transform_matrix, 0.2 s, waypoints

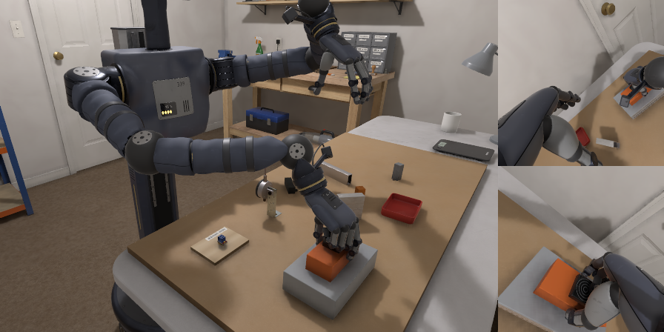R 714 30 838, 0 0 -100, 99 13 0, 36, tips 15 12 124, 15 82 125, 6 44 74, -10 40 66, -21 39 59. L 570 187 1118, 0 0 -100, -100 0 0, 96, tips 15 12 123, 21 -106 124, 4 -106 125, -13 -107 122, -28 -104 102. Base. Camera 1019 -478 1282, -69 60 -41, 65 76 1
right matrix: -0.132 0.991 -0.001 0.714 0.991 0.132 0.002 0.030 0.002 -0.001 -1.000 0.838; gripper: 0.036; thumb: 0.015 0.012 0.124; index: 0.015 0.082 0.125; middle: 0.006 0.044 0.074; ring: -0.010 0.040 0.066; little: -0.021 0.039 0.059
left matrix: 0.000 -1.000 -0.001 0.570 -1.000 0.000 0.001 0.187 -0.001 0.001 -1.000 1.118; gripper: 0.096; thumb: 0.015 0.012 0.123; index: 0.021 -0.106 0.124; middle: 0.004 -0.106 0.125; ring: -0.013 -0.107 0.122; little: -0.028 -0.104 0.102
base: 0.000 0.000 0.000

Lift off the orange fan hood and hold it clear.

right matrix: -0.131 0.991 -0.001 0.714 0.991 0.131 0.002 0.030 0.002 -0.001 -1.000 0.839; gripper: 0.019; thumb: 0.018 0.044 0.117; index: 0.019 0.048 0.117; middle: 0.006 0.044 0.071; ring: -0.010 0.040 0.063; little: -0.021 0.039 0.057
left matrix: 0.000 -1.000 0.000 0.570 -1.000 0.000 0.001 0.187 -0.001 0.000 -1.000 1.118
